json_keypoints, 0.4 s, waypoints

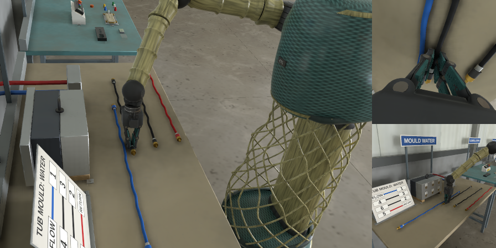R 809 -1 20, 1 9 -100, -100 0 -1, 12. Camera 1036 1191 925, -30 -78 -54, -95 28 12
{"arm": {"points": [807.4, -11.8, 139.4, 824.6, -1.4, 20.0, 792.7, -1.5, 19.6]}}

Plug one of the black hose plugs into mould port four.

{"arm": {"points": [807.3, -11.4, 151.1, 819.0, -1.0, 31.6, 798.7, -0.9, 31.4]}}
